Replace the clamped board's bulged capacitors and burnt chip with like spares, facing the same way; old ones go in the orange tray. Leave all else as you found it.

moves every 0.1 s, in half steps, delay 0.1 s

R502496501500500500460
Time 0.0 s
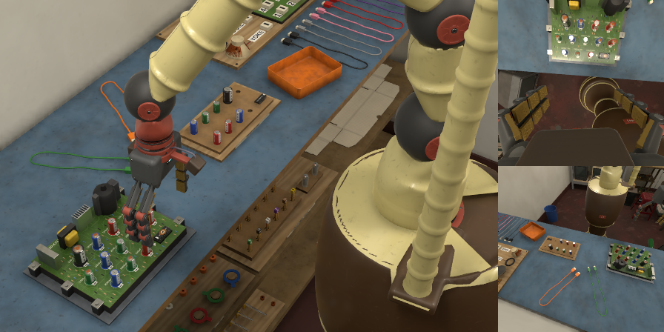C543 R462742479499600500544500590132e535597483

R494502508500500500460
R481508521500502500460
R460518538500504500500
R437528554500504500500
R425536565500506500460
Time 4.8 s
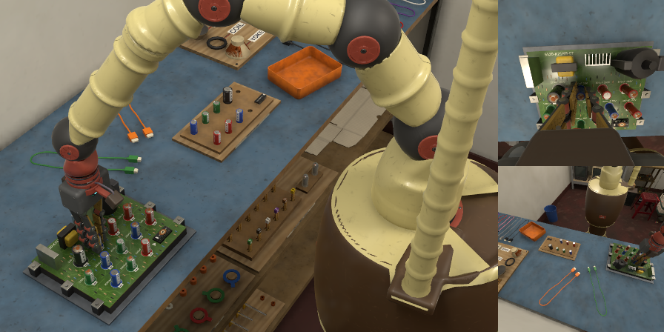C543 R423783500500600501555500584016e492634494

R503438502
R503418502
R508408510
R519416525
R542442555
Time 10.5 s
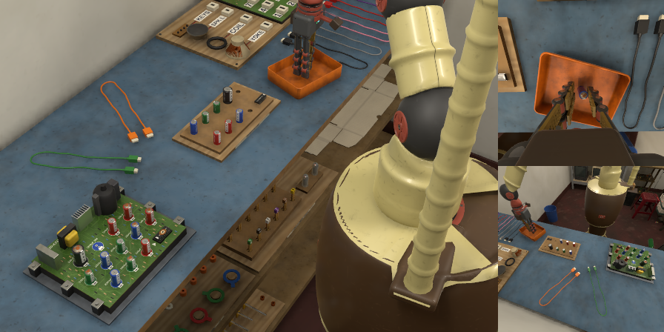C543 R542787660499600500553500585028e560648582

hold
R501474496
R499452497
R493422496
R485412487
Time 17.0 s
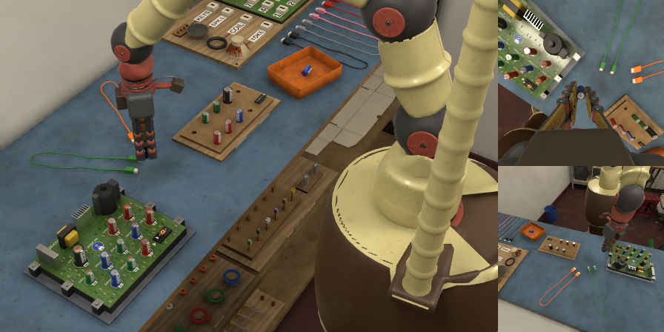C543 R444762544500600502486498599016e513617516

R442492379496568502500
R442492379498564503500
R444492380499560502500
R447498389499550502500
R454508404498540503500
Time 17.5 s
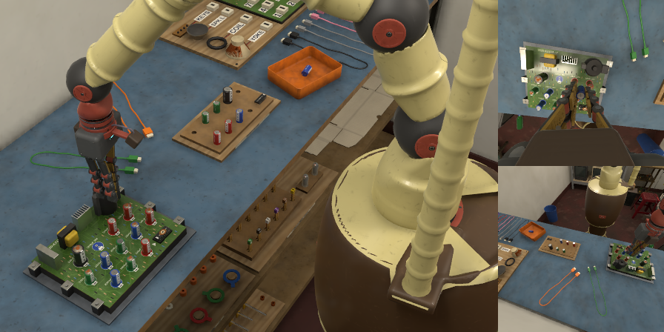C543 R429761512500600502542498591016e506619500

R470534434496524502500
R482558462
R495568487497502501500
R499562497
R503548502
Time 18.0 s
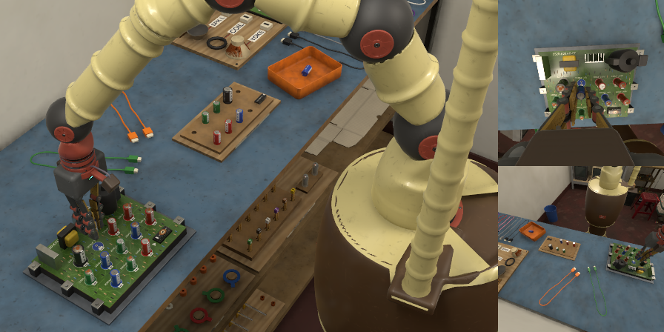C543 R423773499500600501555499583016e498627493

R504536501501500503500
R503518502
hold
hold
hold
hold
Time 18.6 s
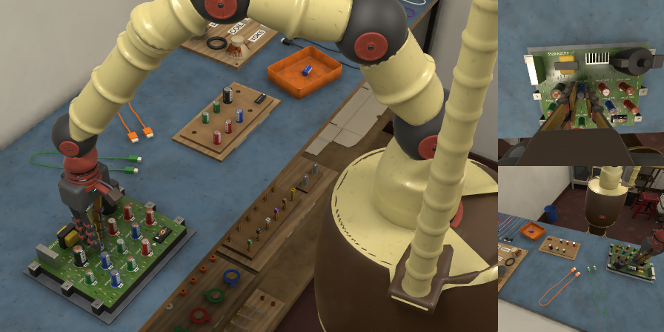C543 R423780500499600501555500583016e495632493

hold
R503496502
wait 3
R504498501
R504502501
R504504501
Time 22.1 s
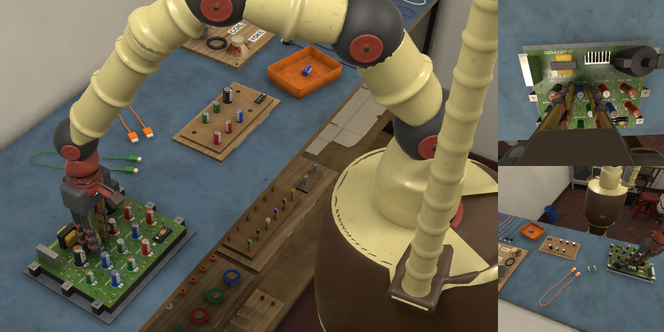C543 R424782500500600501555499584028e493634494

R502430504
R509422511
R525438534
R542466560
R553488579
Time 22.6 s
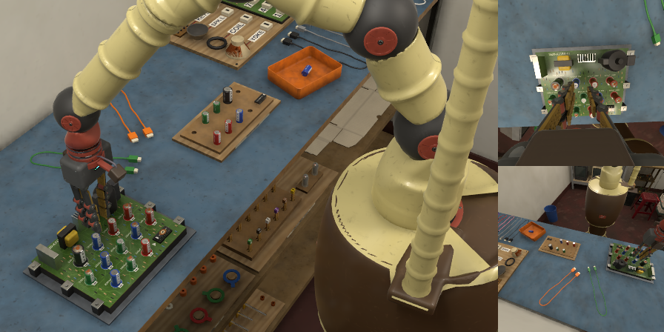C543 R427768504499600501555500584028e500624495

R554498585
R545516566
R531536543
R517554518
R506558506
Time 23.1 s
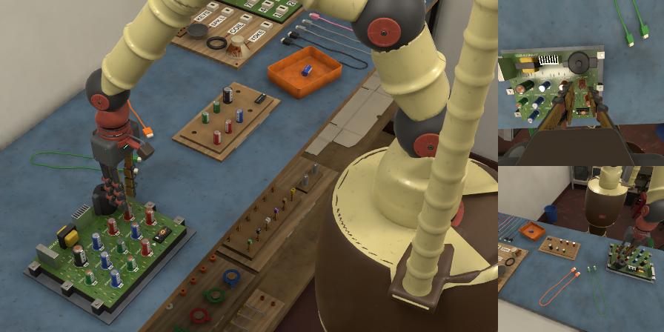C543 R437772521500600500555500584028e504622504

R503552499
R502538501
R503518502
R503502502
hold
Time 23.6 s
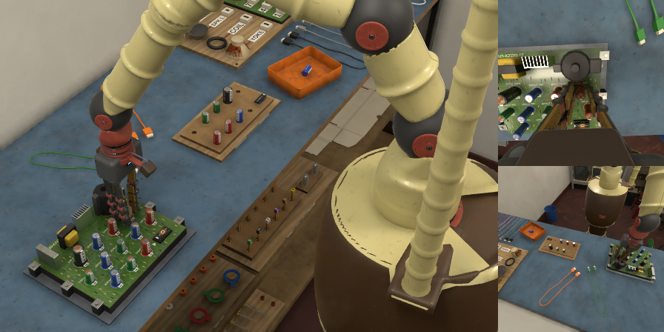C543 R437783521500600501555499584028e499630506

R503496499499500502472
hold
hold
hold
hold
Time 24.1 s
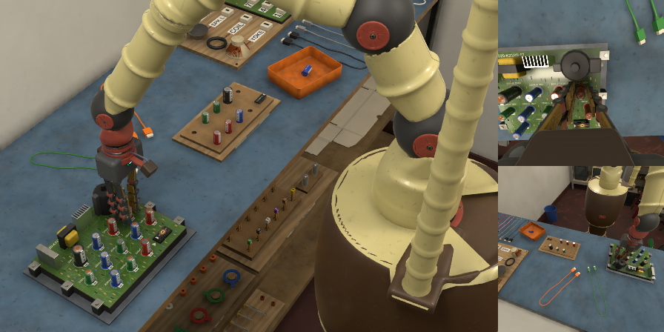C543 R437783521499600500555500584023e499629506

hold
hold
hold
hold
hold
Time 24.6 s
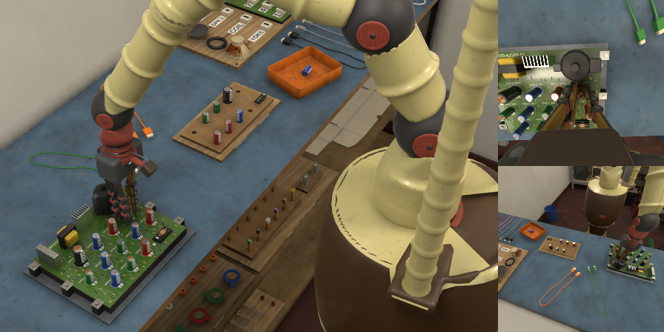C543 R437783521499600500555500584016e499629506

R502486501
R502470501
R502442501
R504422501
R510412509
R519416522
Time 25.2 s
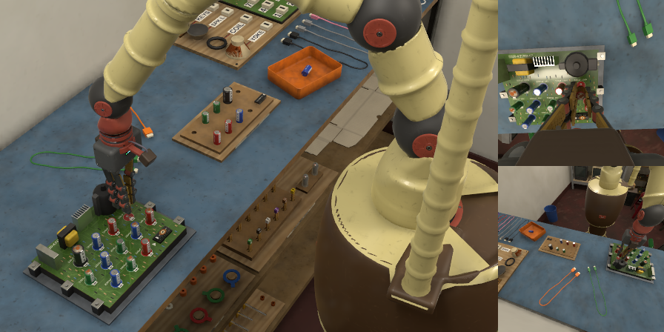C543 R437773521499600500555500584016e504623505

R535440548
R553468575
R569490597
R577498607
R580500610
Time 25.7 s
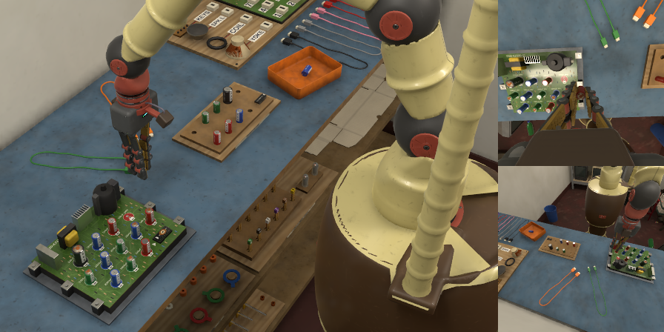C543 R447761535499600500555501584016e515614511

R581502608
R580500610
R580502610
R579502611
R579502611
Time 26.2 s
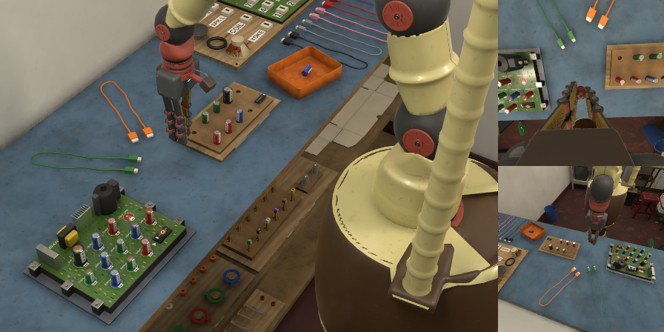C543 R467762564499600500555501584016e525613525

R579500609
R579502609
R579502609
R580502610
R579500609
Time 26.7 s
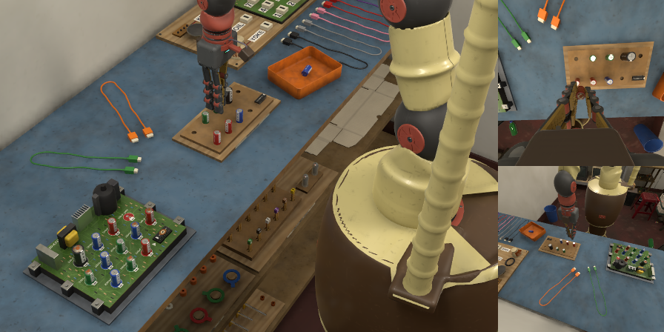C543 R487763593499600500555501584016e534615540

R578500610
R578504610
R579506609
R578512606
R575516606
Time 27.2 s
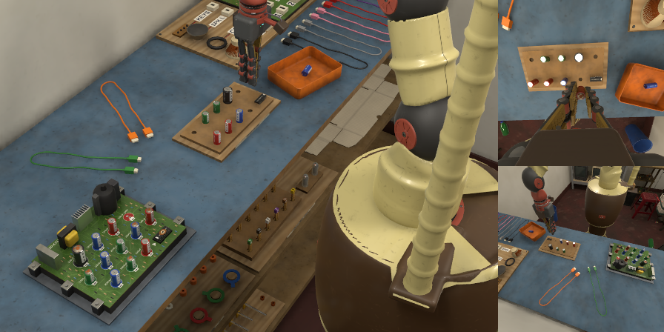C543 R507764621499600500555501584016e543621555

R574522605
R573526602
R566526588
R553524572
R537516549
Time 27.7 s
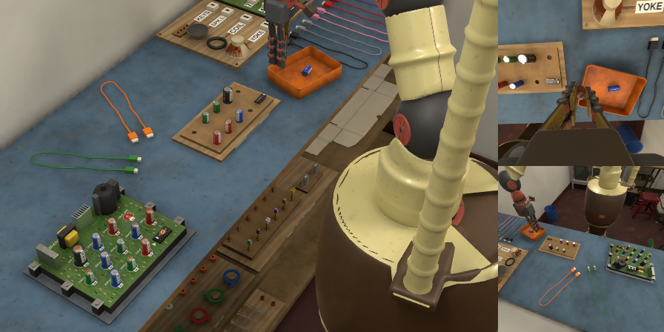C543 R525770648499600499555501584016e552634571

R524510533
R512504515
hold
hold
hold
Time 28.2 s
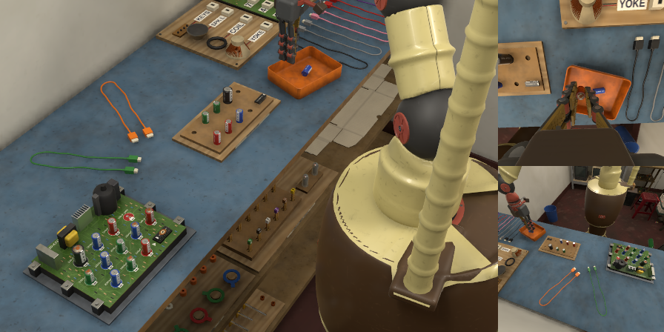C543 R531774656500600500555500584016e555639576

hold
hold
R501496496
R499496494
hold
hold
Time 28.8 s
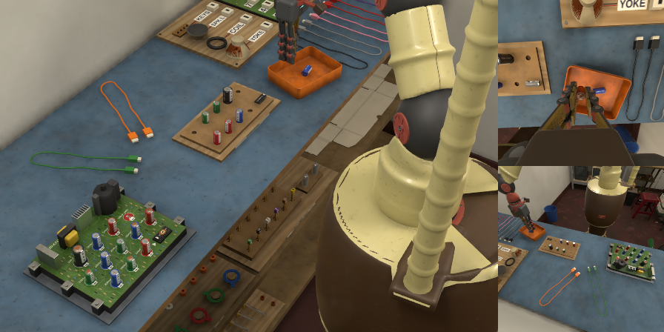C543 R531774656500600501555500584016e554639576

hold
R507506507
R512518518
R514538519
R510550514
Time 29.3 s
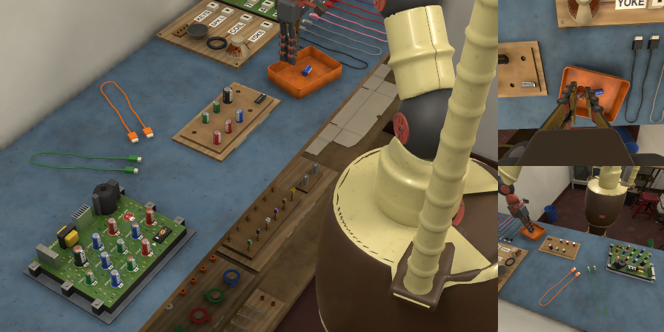C543 R532777659500600500555500584016e555642577

R505546503502500501500
R501530498502500501512
R501510496
R502500497
hold
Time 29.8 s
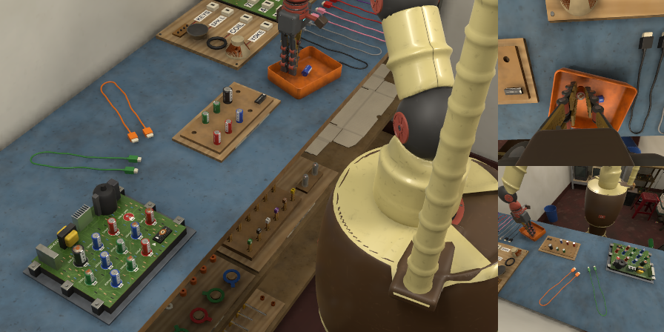C543 R533786660499600500555500584018e555649581

hold
hold
hold
R499496497
hold
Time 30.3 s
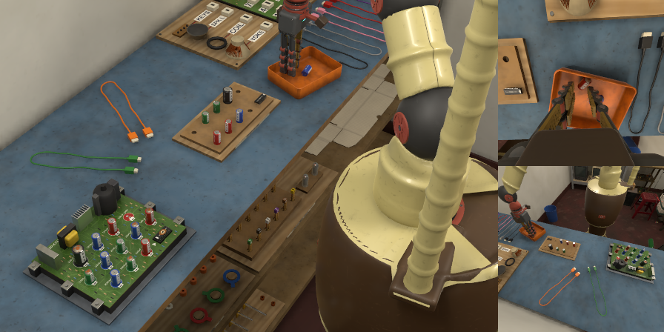C543 R533786660499600500555500584028e555649581

hold
hold
R501476498
R501452496
R493432488
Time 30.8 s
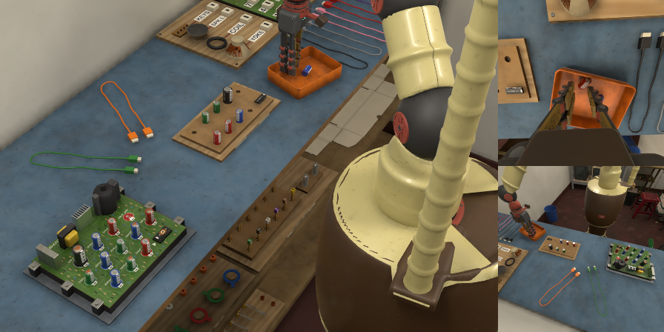C543 R533784660499600500555500584028e555648581

R484432470
R465452445
R449478422
R438496405
R437498404
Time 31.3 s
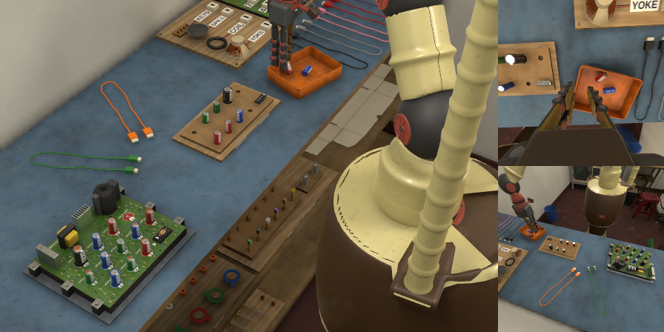C543 R525773648499600501555500584028e552636572

R436498401
R436498401
R436498401
R436500401500500500500
R436500401
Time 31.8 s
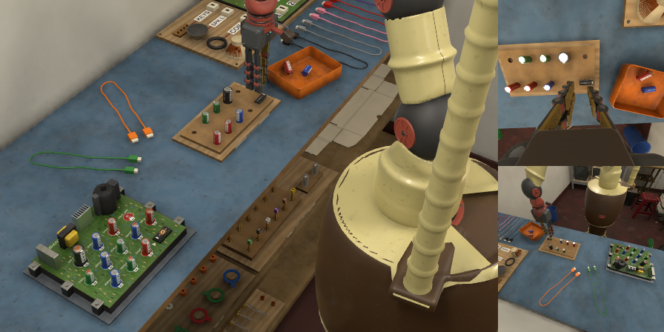C543 R508773623500600501555499584028e543627560

R436498401
R438498403
R437498404
R441500409
R448500419
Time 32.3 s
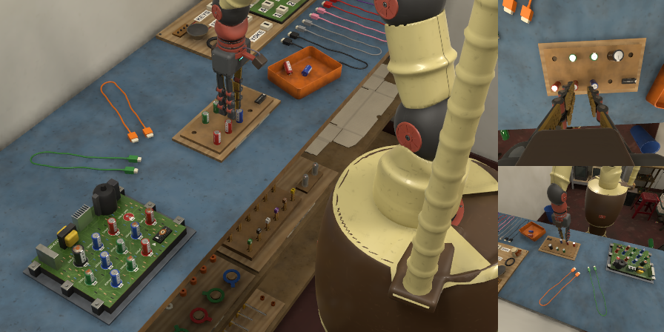C543 R489774595500600502555499583028e531622545

R461498440
R476498460
R490498479
R497496493
hold
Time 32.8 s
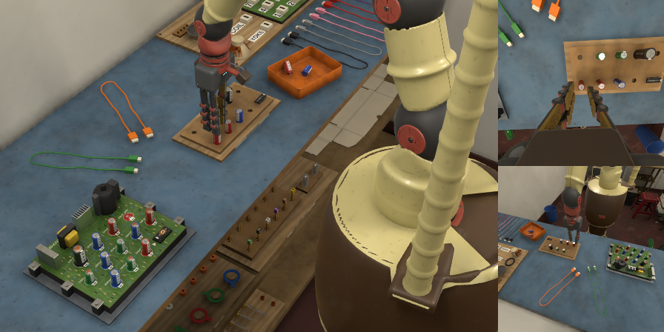C543 R483774586500600501555499584028e528621540

hold
hold
hold
R501512498
R502526501
R503540499
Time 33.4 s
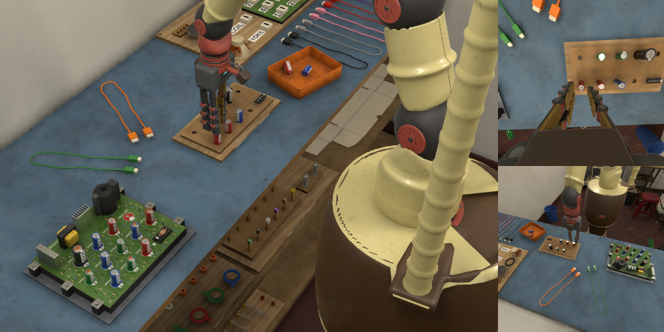C543 R483775586499600501555499584028e528622540

R500542500
R501538498
R501528498
R501514498
hold
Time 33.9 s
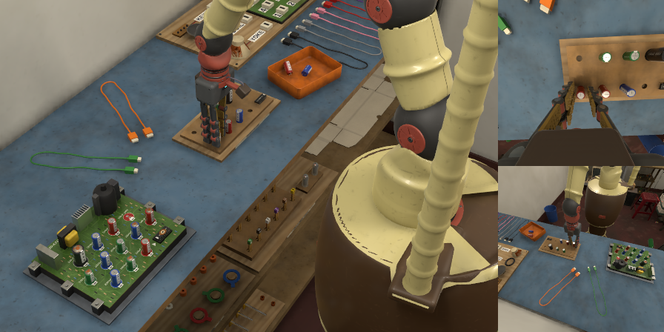C543 R483785587500600501555500584028e524628544

hold
R502496497500500500472
hold
hold
hold
hold
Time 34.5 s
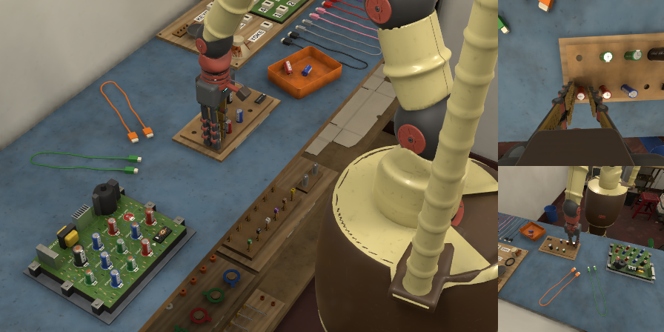C543 R483786587500600501555500584027e524629545

hold
hold
hold
hold
hold
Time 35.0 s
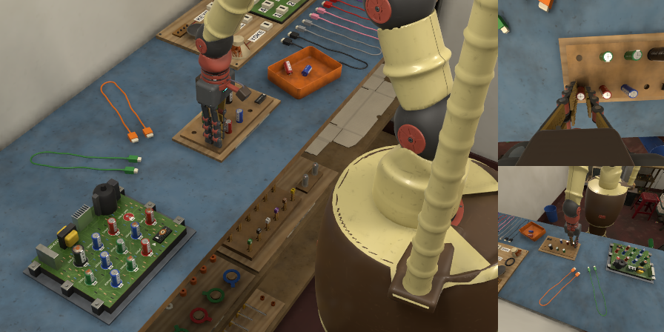C543 R483786587500600501555500584016e524629545

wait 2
R501480498
R501460498
R499428497
R497410493
R482406476
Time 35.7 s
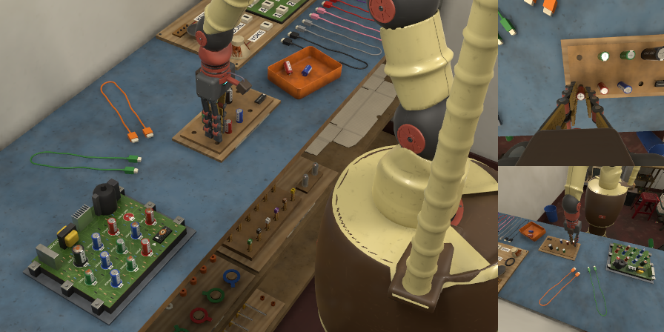C543 R483779586499600501555500584016e527624542

R466424453
R449452429
R438476413
R435488408
R436490406
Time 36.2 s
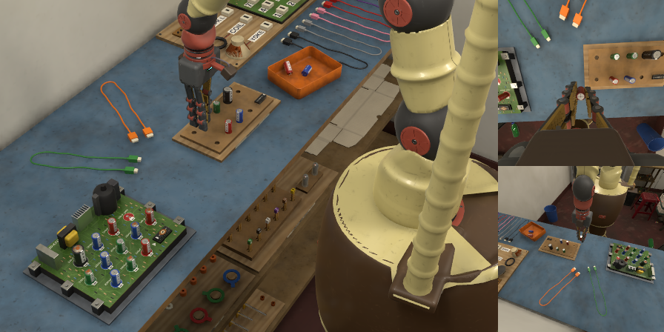C543 R474763573500600501555499583016e527614529

R436492406
R436492406
R435492408
R435492408
R435494408
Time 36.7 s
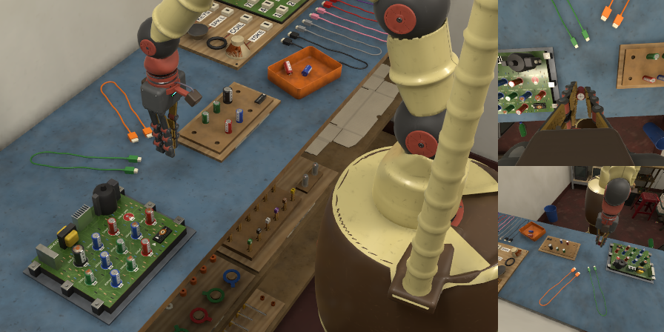C543 R457762549500600502555499584016e519614517

R435494408
R437498411
R444506421
R462534443
R477558465
